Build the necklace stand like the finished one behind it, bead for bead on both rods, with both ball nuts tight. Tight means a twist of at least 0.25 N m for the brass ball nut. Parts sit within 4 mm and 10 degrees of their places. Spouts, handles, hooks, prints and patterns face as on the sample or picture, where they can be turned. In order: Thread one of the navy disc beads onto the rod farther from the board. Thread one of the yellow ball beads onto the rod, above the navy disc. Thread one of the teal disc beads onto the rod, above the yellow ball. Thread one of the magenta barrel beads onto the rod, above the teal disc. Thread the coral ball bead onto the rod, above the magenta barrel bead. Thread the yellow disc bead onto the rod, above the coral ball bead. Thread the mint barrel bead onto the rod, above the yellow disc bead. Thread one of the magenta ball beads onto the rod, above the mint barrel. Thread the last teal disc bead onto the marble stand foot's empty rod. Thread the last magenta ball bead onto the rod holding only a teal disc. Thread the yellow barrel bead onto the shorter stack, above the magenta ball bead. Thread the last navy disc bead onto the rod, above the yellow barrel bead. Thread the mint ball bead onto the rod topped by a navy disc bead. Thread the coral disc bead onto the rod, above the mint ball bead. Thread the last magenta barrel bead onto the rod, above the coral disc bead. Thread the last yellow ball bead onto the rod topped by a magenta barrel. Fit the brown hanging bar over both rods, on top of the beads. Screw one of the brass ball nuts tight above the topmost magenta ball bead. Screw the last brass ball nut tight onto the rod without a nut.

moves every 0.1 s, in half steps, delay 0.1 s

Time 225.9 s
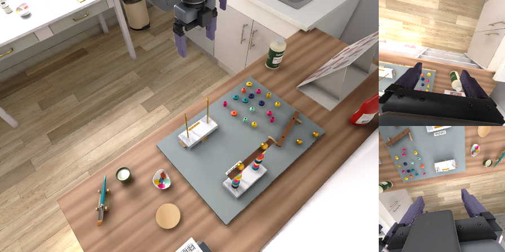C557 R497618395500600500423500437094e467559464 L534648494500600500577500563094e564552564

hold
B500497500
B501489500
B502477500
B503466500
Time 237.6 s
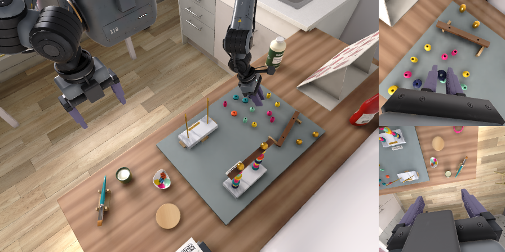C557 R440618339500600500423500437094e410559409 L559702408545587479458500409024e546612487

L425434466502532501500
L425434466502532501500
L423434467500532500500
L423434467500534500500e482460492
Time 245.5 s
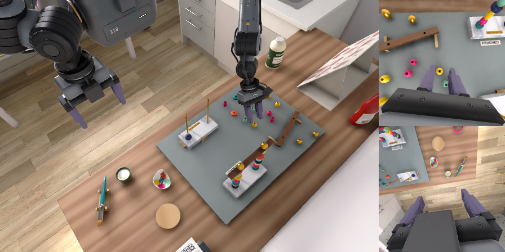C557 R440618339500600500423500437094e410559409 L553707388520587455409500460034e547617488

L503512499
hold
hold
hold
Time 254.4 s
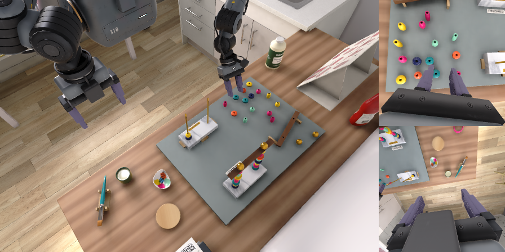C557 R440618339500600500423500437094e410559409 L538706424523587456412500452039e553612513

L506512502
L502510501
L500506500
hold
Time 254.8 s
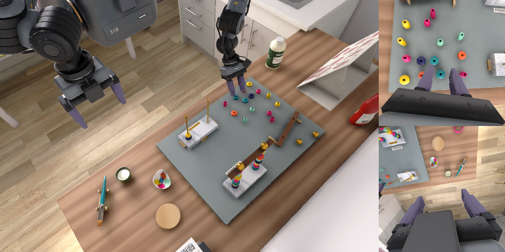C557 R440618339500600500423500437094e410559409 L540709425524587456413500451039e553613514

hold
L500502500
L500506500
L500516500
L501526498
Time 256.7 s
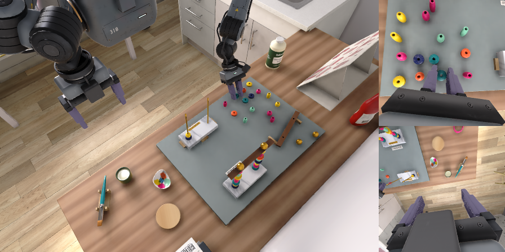C557 R440618339500600500423500437094e410559409 L539714425524587456413500451025e554619515

L469422471500508500500
L455422459500510500500e484452456
L445424450501510498500e480446446
L441426449500512500500e474450443
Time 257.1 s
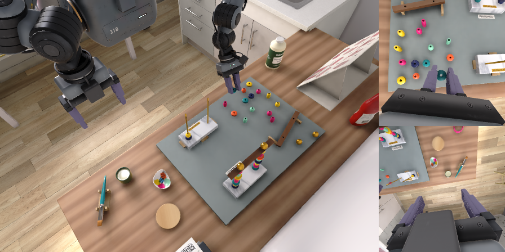C557 R440618339500600500423500437094e410559409 L533697419522587455410500456025e552610510

L440428448500512500500
L441428449500512500500
L440430446500512500500
L439434445500512500500
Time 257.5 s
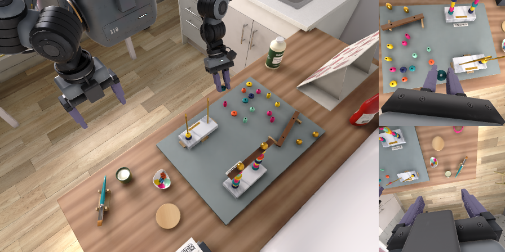C557 R440618339500600500423500437094e410559409 L520681408518587453407500464025e547600499

L434442441500514500500
L429456437500514500500e453468436
L424470433500512500500
L423486432500512500500
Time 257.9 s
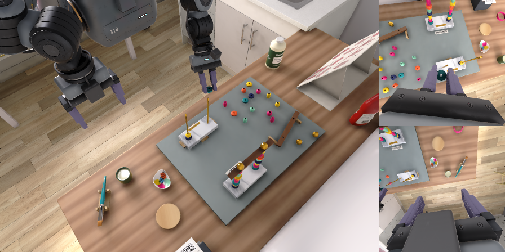C557 R440618339500600500423500437094e410559409 L505668395513587452404500474025e538592486

L425498435500512500500
L439504445499510502500
L453506458499508502500
L472506475
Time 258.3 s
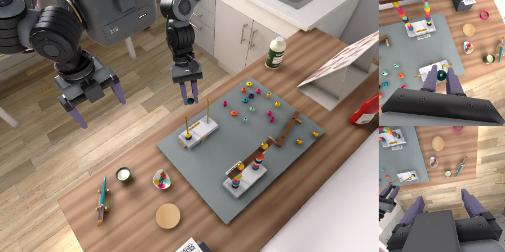C557 R440618339500600500423500437094e410559409 L489667381509587451402500482025e527591472

L487504490498502499500
L497504497
L500504500
L500504500
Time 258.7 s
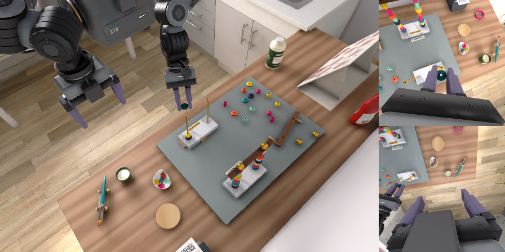C557 R440618339500600500423500437094e410559409 L485668377508587451401500484025e525592468

hold
hold
hold
L502502490
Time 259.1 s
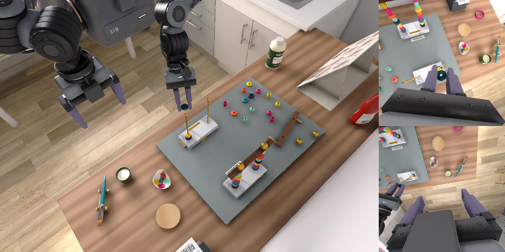C557 R440618339500600500423500437094e410559409 L485669377508587450401500484025e525593468

L503502482
L504502480
L504502480
L501504487
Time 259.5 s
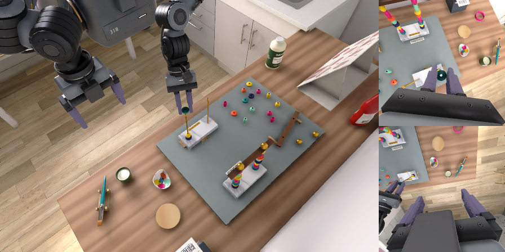C557 R440618339500600500423500437094e410559409 L486669374508587451401500484025e524593466

L501506494e494496498
L501510498
L500516500
L499528502
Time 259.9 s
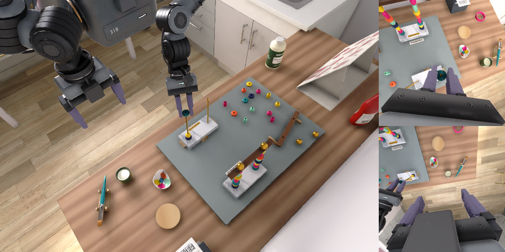C557 R440618339500600500423500437094e410559409 L486671372508586450401500484025e522594465

L500542500
L500562500
L502580501
L502588501
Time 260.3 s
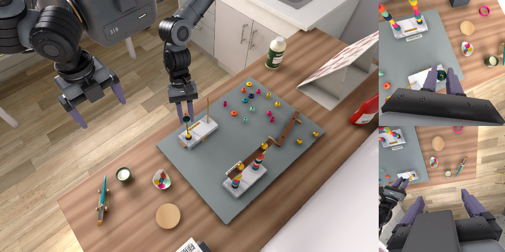C557 R440618339500600500423500437094e410559409 L486682373508587451401500484025e523599463

L500588500
L500574500
L502558501500500500515
L500536500
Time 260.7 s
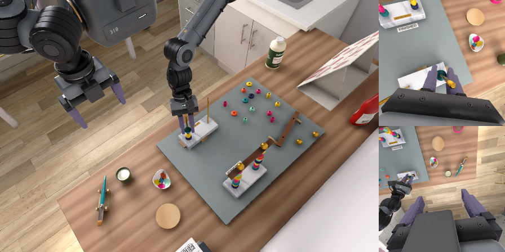C557 R440618339500600500423500437094e410559409 L486700372508587451401500484025e524610460

L500518500
L500508500e498498499
hold
hold
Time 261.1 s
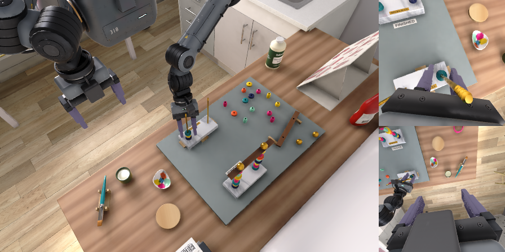C557 R440618339500600500423500437094e410559409 L486704372508587450401500484040e524612459

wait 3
L500498504
L500494511
L494484528
L495476546
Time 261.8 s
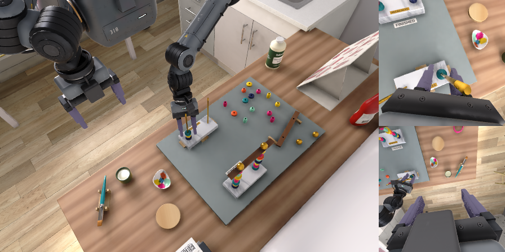C557 R440618339500600500423500437094e410559409 L486703374508587451401500484040e524612460

L510476567500496500500
L529486580500492500490
L553502579502488501500
L572514575502484501500e547496562
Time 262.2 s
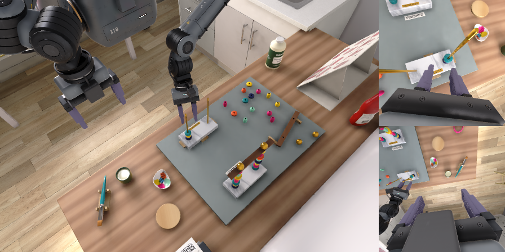C557 R440618339500600500423500437094e410559409 L488699387509586450402500481040e531607468

L585518567500484500500
L589520562500486500500
L590520558500486500500
L587520557500486500500e537512575
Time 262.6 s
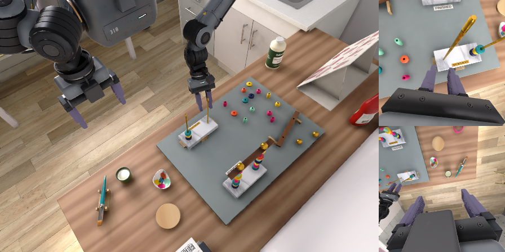C557 R440618339500600500423500437094e410559409 L506702403515587452405500470030e543608483

L578518551501486498500e528506566
L563514540500488500500
L541514526500492500500
L524514515
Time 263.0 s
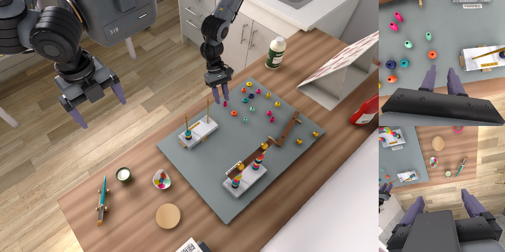C557 R440618339500600500423500437094e410559409 L523706414520586454408500461030e550611499

L509512504
L502510501
L500506500
L500502500
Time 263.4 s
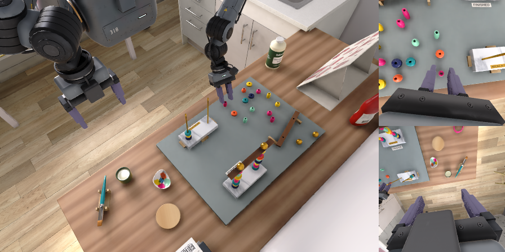C557 R440618339500600500423500437094e410559409 L526709416520586454409500459030e551613501

hold
hold
L500504500
L501510498
L501522498
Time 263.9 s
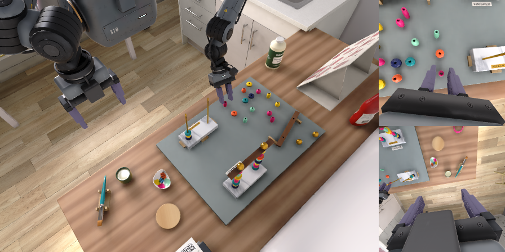C557 R440618339500600500423500437094e410559409 L526709416521586454409500459030e551613501

L501532498500500500483
L500530500
L500520500
L500510500
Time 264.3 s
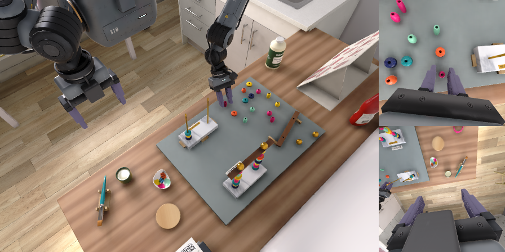C557 R440618339500600500423500437094e410559409 L527715415520587454409500459030e551617499

hold
L500500500
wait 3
L500496500
L500488500
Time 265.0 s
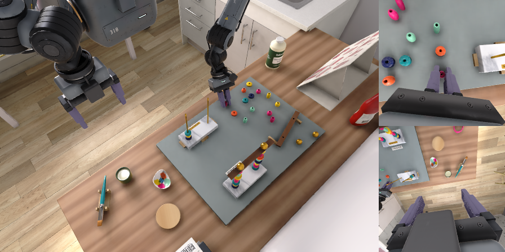C557 R440618339500600500423500437094e410559409 L527716415521587454409500459016e551618499

L500468500e497478501
L497448497e495464502
L488426488502502501500e491454501
L476414479502506501500e487450494
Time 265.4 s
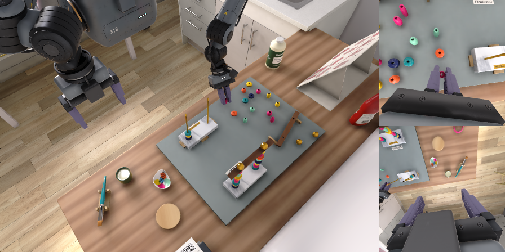C557 R440618339500600500423500437094e410559409 L526709415521586454409500459016e551613500

L468408469500508500500e479444482
L462408462500510500500
L458410460500510500500
L457410458500510500500
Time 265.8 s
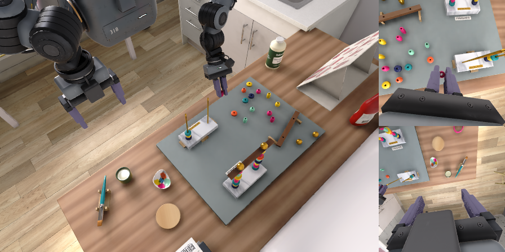C557 R440618339500600500423500437094e410559409 L519690409518587453406500465016e547601497

L453416453500512500500
L446426448500512500500e459454458
L436444440500512500500
L429462432500512500500
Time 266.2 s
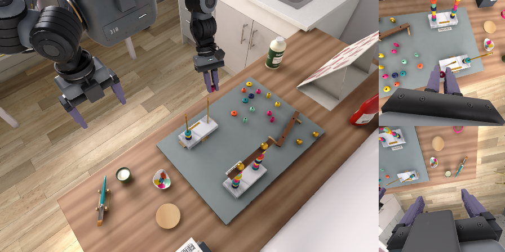C557 R440618339500600500423500437094e410559409 L509671399514587452404500473016e540591491

L426482429500510500500
L427498432500510500500
L439504443500508500500
L454504456498506499500e464500458
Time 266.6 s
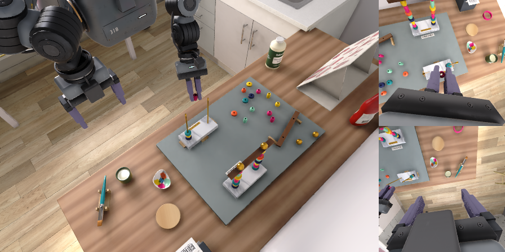C557 R440618339500600500423500437094e410559409 L493666384510587452402500481016e529589475

L472504473498504499500e477500477
L488504488e490502489
L497506497e499502497
L498506499
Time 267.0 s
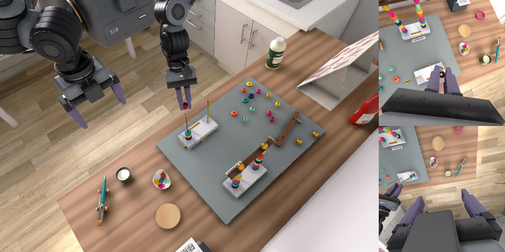C557 R440618339500600500423500437094e410559409 L486667377509587451401500484016e523589469

hold
L500502500
hold
hold
hold
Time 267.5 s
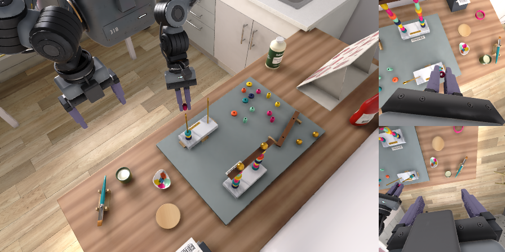C557 R440618339500600500423500437094e410559409 L486668377509587451401500484016e523589468

L501500492
L502502486
L501502483
L502502486
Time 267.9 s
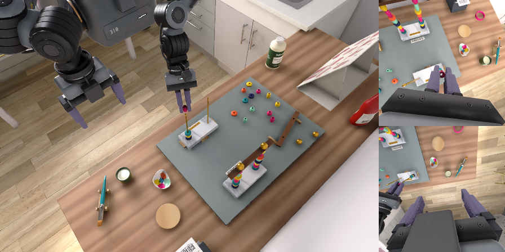C557 R440618339500600500423500437094e410559409 L486669375509587451401500484016e522590467

L501504492
L500508496
L501512498
L500516500
